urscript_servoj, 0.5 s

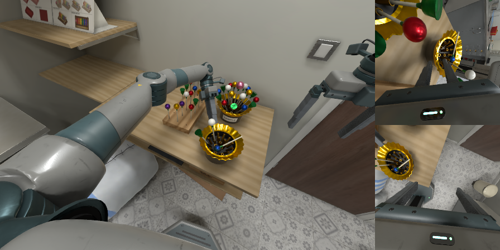R joints 123 53 -108 118 111 -89 62, 504 -282 326, 0 0 -100, 0 -100 0, 128. L joints 81 7 -96 36 130 -103 -26, 642 31 126, -63 -37 -69, -56 -40 73, 35. Torso joints 774. Base. Camera 133 21 647, 64 19 -75, 28 -96 0
servoj([2.1382, 0.9272, -1.8794, 2.0661, 1.9330, -1.5525, 1.0834]) # right
rq_move(0) # right
servoj([1.4179, 0.1213, -1.6671, 0.6205, 2.2729, -1.8034, -0.4579]) # left
rq_move(185) # left
set_torso([0.774])
set_base([0.000, 0.000, 0.0000])

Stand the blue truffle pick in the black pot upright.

servoj([2.1403, 0.9273, -1.8784, 2.0654, 1.9352, -1.5543, 1.0829]) # right
servoj([1.5797, 0.2946, -1.6840, 1.1967, 2.2257, -1.4154, -0.1264]) # left
set_torso([0.772])
